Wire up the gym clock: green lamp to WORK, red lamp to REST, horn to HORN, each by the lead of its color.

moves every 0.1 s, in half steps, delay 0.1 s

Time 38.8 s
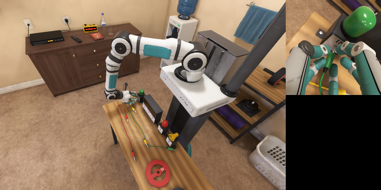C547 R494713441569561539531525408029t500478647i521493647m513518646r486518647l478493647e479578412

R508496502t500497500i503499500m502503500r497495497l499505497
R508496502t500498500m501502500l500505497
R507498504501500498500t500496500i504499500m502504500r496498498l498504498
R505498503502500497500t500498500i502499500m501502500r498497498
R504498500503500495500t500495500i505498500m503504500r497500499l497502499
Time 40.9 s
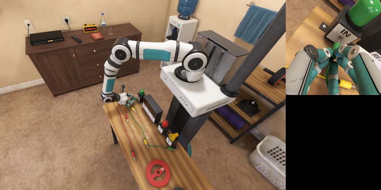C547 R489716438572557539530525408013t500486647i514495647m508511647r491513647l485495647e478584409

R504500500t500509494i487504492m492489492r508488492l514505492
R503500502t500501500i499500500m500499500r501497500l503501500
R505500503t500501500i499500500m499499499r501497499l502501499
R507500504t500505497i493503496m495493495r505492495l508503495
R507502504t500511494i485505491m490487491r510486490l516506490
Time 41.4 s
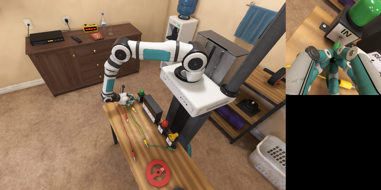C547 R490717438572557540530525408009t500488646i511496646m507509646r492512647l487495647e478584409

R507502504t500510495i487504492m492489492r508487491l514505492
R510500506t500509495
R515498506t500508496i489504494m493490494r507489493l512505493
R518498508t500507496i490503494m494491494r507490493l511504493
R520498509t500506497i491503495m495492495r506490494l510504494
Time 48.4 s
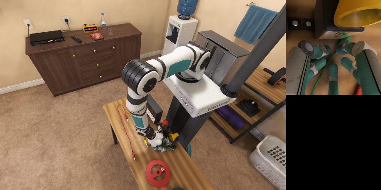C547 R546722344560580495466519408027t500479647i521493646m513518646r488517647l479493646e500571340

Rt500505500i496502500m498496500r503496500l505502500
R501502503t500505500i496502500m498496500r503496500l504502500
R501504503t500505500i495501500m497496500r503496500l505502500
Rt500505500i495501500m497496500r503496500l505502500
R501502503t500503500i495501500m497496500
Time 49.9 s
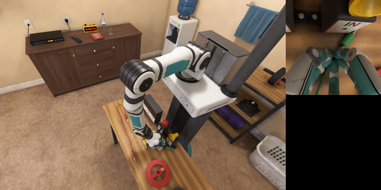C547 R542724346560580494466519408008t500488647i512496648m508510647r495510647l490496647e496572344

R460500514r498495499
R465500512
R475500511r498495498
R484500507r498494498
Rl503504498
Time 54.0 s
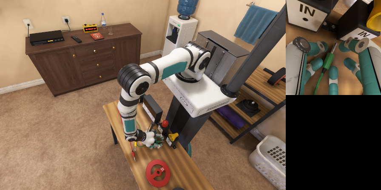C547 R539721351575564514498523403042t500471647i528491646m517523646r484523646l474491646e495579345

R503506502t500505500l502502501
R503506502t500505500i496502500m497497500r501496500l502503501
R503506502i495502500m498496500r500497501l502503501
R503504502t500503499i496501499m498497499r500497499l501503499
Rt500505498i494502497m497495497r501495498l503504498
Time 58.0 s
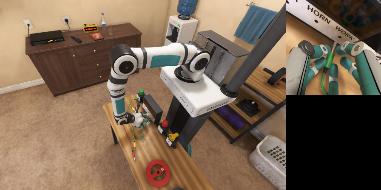C547 R517715388568564535526524406028t500478647i520494646m512517646r487518647l479493647e483573369

R507494504502502497500l503505498
R507496504501502494500
R507496504501502494500r499494499
R507496504502502497500
R509498505
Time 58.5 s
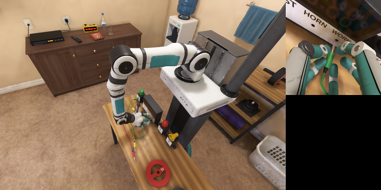C547 R519714389572560535525524406028t500478647i520494646m512517646r487518647l479493647e482574370

R510498506r499494498
R509498508
R509498508r498493498
R509498505l504505498
R507498504r498494498
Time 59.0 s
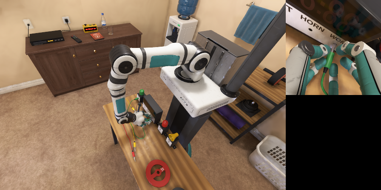C547 R521713390572560535525525406027t500478647i520494646m512517646r487518647l479493647e482574370

R507498504
R506498506t500498500i502499500m502502500r497495497l502505498
R506496506r497496497l501505498
R507496504i502499500
R507496504t500497500i503499500m502502500r497497498l499503498
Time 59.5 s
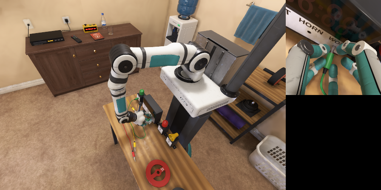C547 R522713391572560535525525406031t500476647i522493646m514519646r486519646l478494647e482574371

R507496504t500498500r497497499
R505496503502500497500t500496500i504499500m502503500r496499499l498501498
Rt500498500
R502498504502500497500t500495500i505498500m503504500r496503500l496500499
R501498503r497503500l496500500
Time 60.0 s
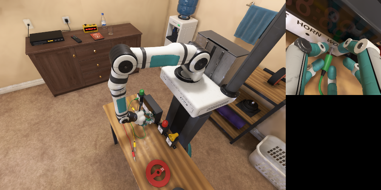C547 R523712391573558536525525407039t500472647i526492646m516522646r482520645l474493645e482574371

Rr498504500l496499500
Rr500503501l498498502
Rr502502501l500497501
hold
R498502499l501499500
R488508493500498500500
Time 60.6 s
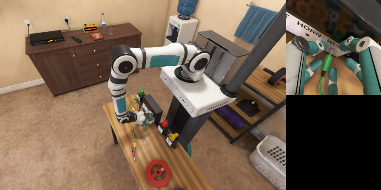C547 R523712391573558536526526407046t500469647i529490646m518525646r481525646l470491646e482574371

R478512490500494500500t500503499i498501500m499498500r501499500l501500500
R475514488500492500500t500507499i495502500m497496500r503496500l504501500
R477512487500494500500t500509500i492503500m495493500r505494500l508503500
R488508493t500511500i490503500m493491500r507492500l510503500
Rt500511500i489503500m493491500r507491500l511504500
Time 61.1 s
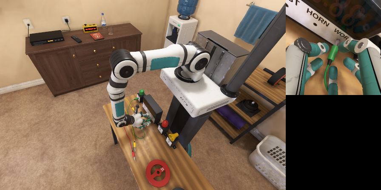C547 R517715388572557539530526408036t500475646i525492647m516521647r484522646l474491646e483578368

R501502503t500508500i489503500m493491500r507490500l511504500
Ri495502500m497496500r503496500l505502500
Rt500503501i495502500m497496500r503496500l505502500
R503500502t500504498i494502497m496495497r503495497l506502497
Rt500510495i486504492m491488492r509487492l514505492
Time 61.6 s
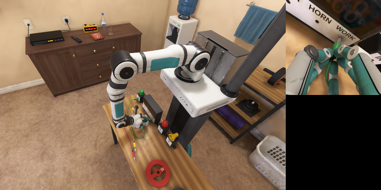C547 R517716388572557539530526408013t500486647i514496647m508511647r491513647l485495647e483579367

Rt500501500i499500500m500499500r501497500l503501500
R504500505i499500500m499499499r500498499l502501499
R506502506t500504498i494502497m496495497r503493496l507503496
R508504507t500507496i490503495m494491495r506490494l511504494
R508504507t500505498i493502497m496494497r504492496l508503496
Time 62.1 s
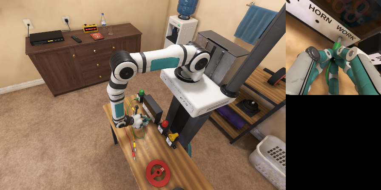C547 R517717388572558539530526408009t500488647i511496646m506509646r493512647l487495647e483579368

R511500509t500504498i495502497r504494496l507503496
R516498509t500503499i496501498m498496498r503495497l506503497
R519496511t500502499i497501499r503495498l505502498
R519498511i498501499m499497499r502496498l504502498
R519498511t500502499r502496498
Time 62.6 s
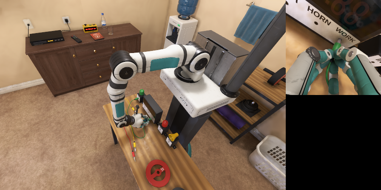C547 R519717389572558539530526408008t500489647i510497646m506509646r492512647l487495647e483579368

R524500514t500501499m499498499l504502498
R523498516i498500499m499498499r502496498l504502498
R526498515i499500499
R530498517i498500499
R533498519t500503499i497501498m499496498r504495497l506502497
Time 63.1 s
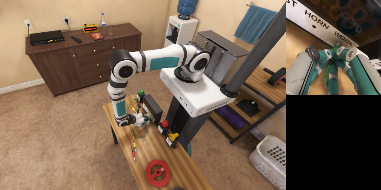C547 R520716390571559539529526408010t500488646i511497646m506510647r491512647l485495647e483577368

R533500519t500504498i495502497m497495497r505493496l508503496
R526498515
Ri495501498l508503497
Rm497494496r506492496l509503496
Rt500504498i494501497r507492496l510503496
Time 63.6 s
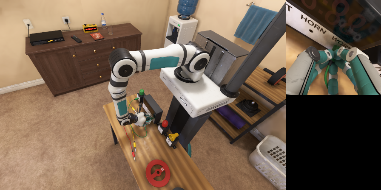C547 R523716392571559539529525408009t500489646i510497646m505510646r490513647l485495647e483577369

hold
R521500512i495501497
R513498510m498494497
R506498506t500503499r506492496l509503496
R501500503i496501498r506493496
R497500501t500502499m498495498r505493496l507502497
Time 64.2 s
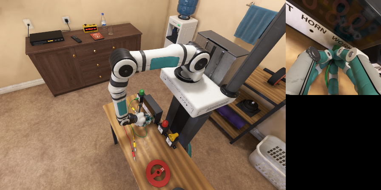C547 R522716391571558539530526408009t500490646i510497646m505510646r491513648l485495647e483577369

Rt500496500i503498500m502501499r501498498l501500498
R499498502t500487500i512495500m508509500r495506499l492498499
R497498501t500483500i516494500m511513500r492510499l487496499
R496498500i514495501m509512501r491511499l487496500
R497496498t500493500r494507500l492498500
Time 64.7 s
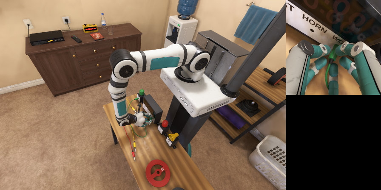C547 R522716391572557539530526408031t500475646i521493646m514518646r487519646l478493646e483578369

R495492497
R493486496r498502501l499500500
R490484497i501500500
R490484501498506499500r500500501
R490482506497514501500r500499500
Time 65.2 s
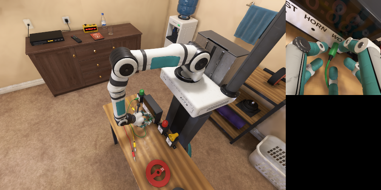C547 R520713390572557539529526408042t500471646i527491647m517523647r482524647l473491646e483576368

R486480513499522502500r501499500
R482478520501528503500
R478478527499534502500
R475480532499536502500
R472484537499536502500
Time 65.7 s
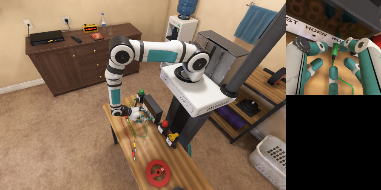C547 R515708394578559519505525403042t500471646i528491647m517523647r483524647l473491646e480570382

R471490539501536503500
R472494541501536503500
R471496543499536502500
R470500545499536502500
R472504546501534503500
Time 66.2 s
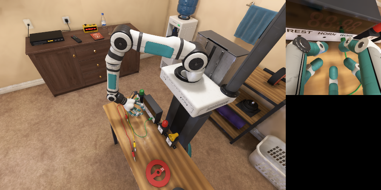C547 R506706404579561491471524407042t500471646i528491647m517523647r483524647l473491646e479568405

R473508544501534503500
R475510543501536503500
R476512542501536503500
R476514539501536503500
R478516534503536502500
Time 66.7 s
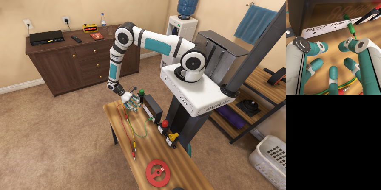C547 R498709415570562466442524422042t500471646i528491647m517523647r483524647l473491646e483572425

R482518531503534502500
R486518524501532503500
R491516516501526503500
R494512510501520503500
R498510503502514501500
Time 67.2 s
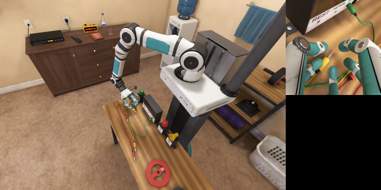C547 R493714422557564448421524443042t500471646i528491647m517523647r483524647l473491646e487577438

hold
hold
R502498501l500499501
hold
R504500498
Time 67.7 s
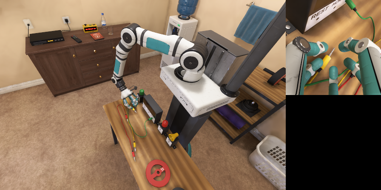C547 R493715422555564446419524447042t500471646i528491647m517523647r483524647l473491647e488578440

R509504492502500504500
R511508488504500505500
R510514490502500504500
R509520492502500504500
R506522494
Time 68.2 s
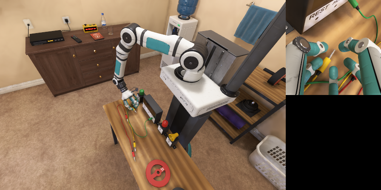C547 R494717420553567448418523447042t500471646i528491647m517523647r483524647l473490647e488578439

R504518498
R503514499
R502510501l499501500
R497506505r499500500l498502499
R495504509t500502501i497501500m498498500r500498500l502503500
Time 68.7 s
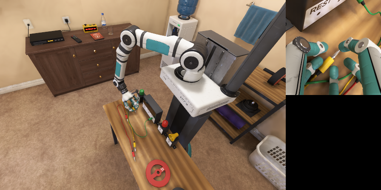C547 R494721420552568449418523447040t500471646i528491647m517523647r485523646l474489647e488580438

R496504507t500504500i495502500m497496500r501496500l504504500
R497506505t500505500i495502500m497496500
R501506503t500505500i495502500m497496500r500497501l502503500
R502504501t500503499i495502498m497496498r500496499l503503498
Rt500507497i491503495m494492495r503491496l508505496
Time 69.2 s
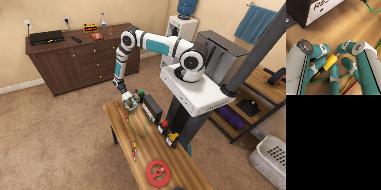C547 R493722421552568449418523447030t500477647i522493647m513519647r489519646l481491646e488582439

Ri491503496m494492496r503491496l508505496
Rt500504499i495501498m497496498r501493498l505505498
Rt500501500
R503500499t500496503i507498504m504506504r495501503l494502503
Rr494501503l493502503
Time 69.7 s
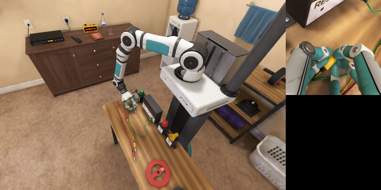C547 R493722421552568449418523447018t500483644i514495643m508512643r493517645l485491645e488582439

Rr493501502l493503502
Rm502502501r493500501l493504501
Rr493499501l494504501
Rt500497500i502499500m502502500r491501501l492504501
R502500501t500494500i505498500m503505500r489504501l489503501
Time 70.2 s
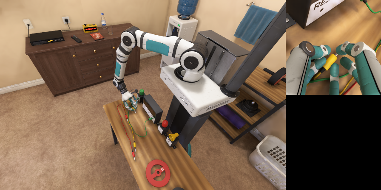C547 R493722421552568449418523447027t500479647i520494647m513517647r489518647l480491647e488582439

Rt500492500i507497500m505506500r487507500l485502500
R501500503i506498500m504505500r487508500l486501500
R499498502r487509501l487501500
R499494502r489510502l488500501
R498492503r491510503
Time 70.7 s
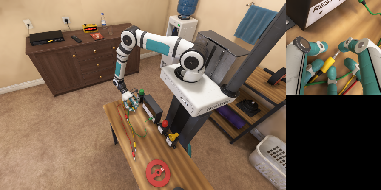C547 R494721421552568449418523447042t500471647i527491647m517524647r481520644l471493645e488581439

R498490503r493509503l492498502
R499490502r494508503
Rr497506503l496498501
Rr502506502l500496501
Rr505505501l502495501
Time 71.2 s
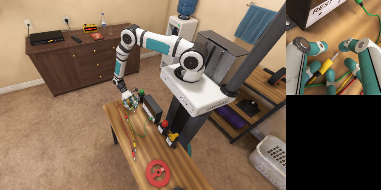C547 R493719421552568448418523447048t500470647i528491647m518524647r473526647l464494647e488579439

R503498499r506503500l503495500
Rr505501500l504496500
Rr504497499l505497499
Rr503495499l505498499
Rr502495499l504498499
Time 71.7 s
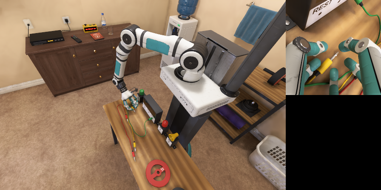C547 R493719421553568448418523447046t500470647i528491647m518524647r481528648l469490647e488579439

Rl504499499
hold
hold
Rl502499500
R502498501500504500500t500501500m499500500r501499500l502499500
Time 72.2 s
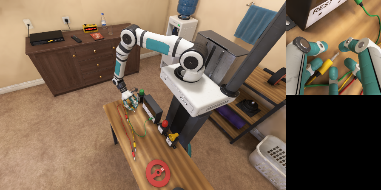C547 R493719421553567448419523447044t500470647i528491647m518524647r482525647l472490646e488580439

R498500503499512497500
R494502506498520496500
R493506508495520497500l501499501
R496508507497516498500
R498508503
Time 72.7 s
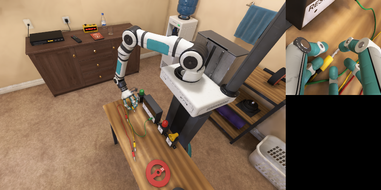C547 R492720423547565440413523456042t500471647i528491647m517524647r483524647l475490646e490582443

R502508501500504500500t500503500i498501500m499498500r501497500l501502500
R503508499t500506500i495502500m497496500r502495500l504503500
R503508499m497496500l503503500
Rt500504500i495502500m497495500r501496500
R503504499t500503499i496501499m498497499r500496499l503503499
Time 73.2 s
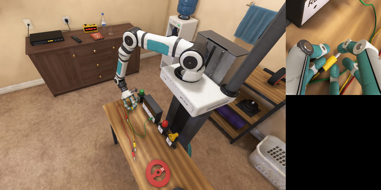C547 R491721423546565439412523459032t500477647i524492647m514520647r489520646l480491647e491584444

Rt500506497i492502496m496493496r502492496l508505496
Rt500501500i499500500m499499500r497498500l499502500
Rt500499501r496498501
Rl496502501
Ri501500501r495498502
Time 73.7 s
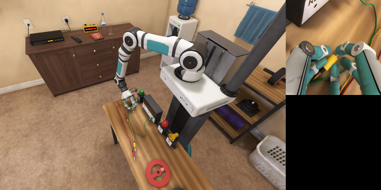C547 R491722423546565439412523459026t500479646i520493646m512517646r490519646l481492646e491585444

Rr494497501l497503501
Rr494497501l497503501
Rr494497501
Rr493497501l497504501
Rr493496500
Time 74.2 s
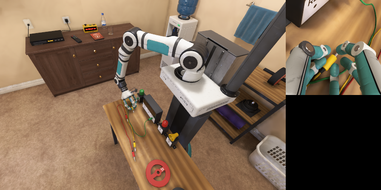C547 R491722423546565439412523459027t500479647i521493647m512518647r489519647l480492647e491585444

R505502498
R506500497500498500500r493496500l497504500
R508498491500494500500r492496500l497505500
R513496477501488498500l498505500
R518498464501482498500r494496500
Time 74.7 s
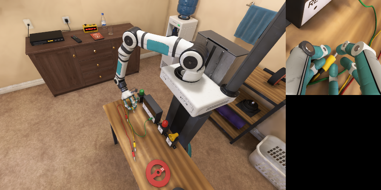C547 R492721422547565440413523456028t500479647i521493647m512518647r486518647l477492647e490584443

R521500455498476499500l501505499
R522500453498474499500r497496499
R521502455500474500500l503507498
R517504462498478499500r499497499
R513506473498486499500r500497499l504508498
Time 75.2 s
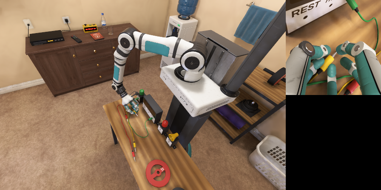C547 R497721412559565452425524439028t500479647i521493647m512518647r484517647l476491648e485582433

R508504486500492500500t500497500i502499500m502502500r499499499l501507498
R506502494t500493500i506498500m504505500r496503499l497506498
Rt500492500i507498500m505506500r493505500l493505498
Rr493506500l492504499
Rr493506501l492504500
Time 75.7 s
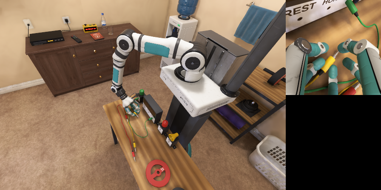C547 R498721409562565455428524435038t500472647i526492647m516522646r485519645l476493645e483582429

Rr493506502l492503501
Rr493506502
R498502499r493507503l492502502
R498500499498504499500r493507503l492501502
R498496499498512499500r494508503l492501503
R499490502500522500500l492500503
